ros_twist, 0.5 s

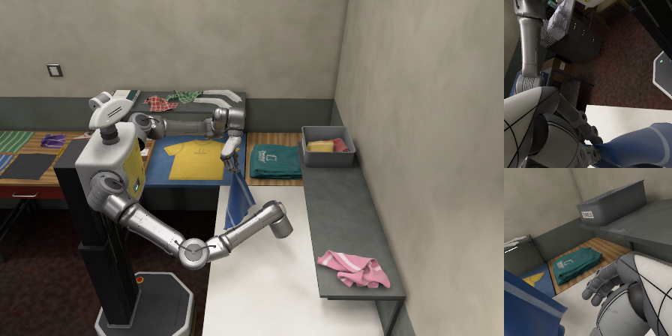R 672 -50 312, -61 54 -57, 66 75 0, 56, tips 13 15 134, 25 87 135, 6 87 135, -11 88 132. L 546 75 444, 36 -13 -92, 63 76 14, 0, tips 17 -44 134, 28 -57 136, 5 -57 135, -11 -54 129. Base. Camera 633 -1286 1485, -1 80 -61, 100 1 0

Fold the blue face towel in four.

right_twist: {linear: {x: 0.000, y: 0.000, z: 0.000}, angular: {x: 0.00, y: 0.00, z: 0.00}}
right_gripper: {position: 0.056}
right_thumb: {thumb_x: 0.000, thumb_y: 0.000, thumb_z: 0.000}
right_index: {index_x: 0.000, index_y: 0.000, index_z: 0.000}
right_middle: {middle_x: 0.000, middle_y: 0.000, middle_z: 0.000}
right_ring: {ring_x: 0.000, ring_y: 0.000, ring_z: 0.000}
left_twist: {linear: {x: -0.001, y: 0.000, z: 0.006}, angular: {x: 0.00, y: 0.00, z: 0.00}}
left_gripper: {position: 0.000}
left_thumb: {thumb_x: 0.000, thumb_y: 0.000, thumb_z: 0.000}
left_index: {index_x: 0.000, index_y: 0.000, index_z: 0.000}
left_middle: {middle_x: 0.000, middle_y: 0.000, middle_z: 0.000}
left_ring: {ring_x: 0.000, ring_y: 0.000, ring_z: 0.000}
cmd_vel: {linear: {x: 0.000, y: 0.000}, angular: {z: 0.000}}
